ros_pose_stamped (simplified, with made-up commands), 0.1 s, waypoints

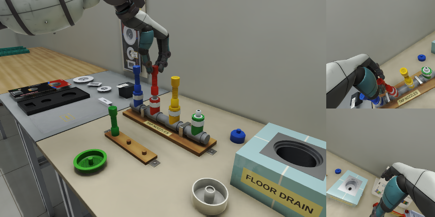R 694 0 356, 0 0 -100, 100 0 0, 119, tips 21 -14 152, 30 130 154, 6 130 155. L 710 552 206, 0 0 -100, -99 -11 0, 15, tips 22 -41 152, 34 -77 154, 9 -78 154. Base. Camera 311 22 379, 57 69 -43, 77 -64 0
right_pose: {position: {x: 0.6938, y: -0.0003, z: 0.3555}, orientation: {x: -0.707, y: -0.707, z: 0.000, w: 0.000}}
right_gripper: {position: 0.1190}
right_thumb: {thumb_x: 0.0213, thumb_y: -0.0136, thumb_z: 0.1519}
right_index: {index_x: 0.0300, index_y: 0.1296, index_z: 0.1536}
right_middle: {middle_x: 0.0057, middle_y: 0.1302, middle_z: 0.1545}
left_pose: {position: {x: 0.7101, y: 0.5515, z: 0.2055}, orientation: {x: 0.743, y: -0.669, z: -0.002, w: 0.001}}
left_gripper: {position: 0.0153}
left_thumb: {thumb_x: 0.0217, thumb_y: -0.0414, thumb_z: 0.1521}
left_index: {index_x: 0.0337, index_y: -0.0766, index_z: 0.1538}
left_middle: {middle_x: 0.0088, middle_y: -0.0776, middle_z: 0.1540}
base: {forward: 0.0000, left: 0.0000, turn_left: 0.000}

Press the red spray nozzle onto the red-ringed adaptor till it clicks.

right_pose: {position: {x: 0.6940, y: -0.0003, z: 0.3555}, orientation: {x: -0.708, y: -0.707, z: 0.000, w: 0.000}}
left_pose: {position: {x: 0.7103, y: 0.5513, z: 0.1950}, orientation: {x: 0.739, y: -0.674, z: -0.006, w: -0.002}}
left_gripper: {position: 0.0004}
left_thumb: {thumb_x: 0.0239, thumb_y: -0.0652, thumb_z: 0.1432}
left_index: {index_x: 0.0316, index_y: -0.0638, index_z: 0.1492}
left_middle: {middle_x: 0.0078, middle_y: -0.0646, middle_z: 0.1480}
base: {forward: 0.0000, left: -0.0006, turn_left: 0.000}
